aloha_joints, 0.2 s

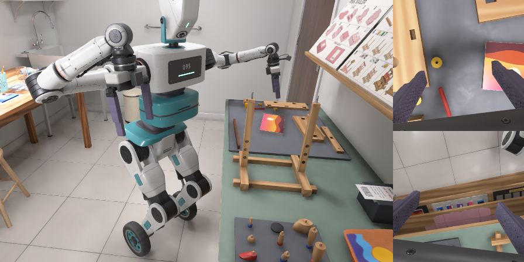R joints 147 88 -109 121 -70 114 -157, 313 -394 1024, 14 4 -99, -26 97 0, 128. L joints 122 115 -102 105 -104 98 25, 282 631 884, 20 13 -97, 58 -81 1, 110. Torso joints 272. Base. Camera 961 -850 1379, -59 68 -44, 74 67 3
[2.132, 2.007, -1.774, 1.839, -1.812, 1.706, 0.431, 0.86, 2.566, 1.534, -1.894, 2.115, -1.218, 1.984, -2.741, 1.00, 0.272, 0.000, 0.000, 0.000]

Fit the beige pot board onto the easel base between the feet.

[2.128, 1.975, -1.825, 1.593, -1.831, 1.643, 0.241, 0.86, 2.565, 1.534, -1.894, 2.115, -1.219, 1.984, -2.741, 1.00, 0.272, 0.000, 0.000, 0.000]
